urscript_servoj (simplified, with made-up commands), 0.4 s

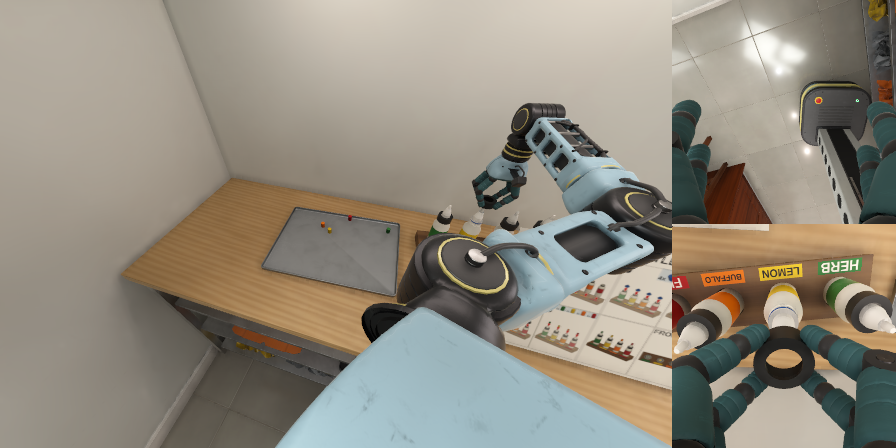R joints 92 132 -83 73 86 -98 -81, 39 -734 227, 1 0 -100, 93 37 0, 20, tips 20 -17 130, 19 19 131, -19 18 130, -19 -18 130. L joints 105 70 -94 103 -83 98 -57, 454 342 265, 0 0 -100, 0 -100 0, 112, tips 19 66 131, 19 -66 131, -19 -66 131, -19 66 131. Torso joints 783. Base. Head -54 44. Camera 98 -67 626, 42 -58 -70, -81 -58 0
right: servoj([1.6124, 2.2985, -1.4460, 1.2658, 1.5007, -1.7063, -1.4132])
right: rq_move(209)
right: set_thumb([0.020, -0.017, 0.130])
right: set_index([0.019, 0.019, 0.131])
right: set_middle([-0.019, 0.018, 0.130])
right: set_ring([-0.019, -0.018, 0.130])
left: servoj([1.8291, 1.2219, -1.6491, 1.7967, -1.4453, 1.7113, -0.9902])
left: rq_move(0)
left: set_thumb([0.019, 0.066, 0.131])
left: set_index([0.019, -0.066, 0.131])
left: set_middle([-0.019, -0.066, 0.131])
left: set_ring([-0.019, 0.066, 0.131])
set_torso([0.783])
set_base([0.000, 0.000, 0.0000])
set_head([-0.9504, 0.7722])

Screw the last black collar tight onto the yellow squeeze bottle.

right: servoj([1.6218, 2.3085, -1.4699, 1.2735, 1.4990, -1.6891, -1.4265])
right: rq_move(243)
right: set_thumb([0.019, 0.001, 0.122])
right: set_index([0.019, -0.011, 0.115])
right: set_middle([-0.019, -0.011, 0.115])
right: set_ring([-0.019, 0.011, 0.115])
set_base([0.000, 0.000, 0.0001])
set_head([-0.9476, 0.7724])
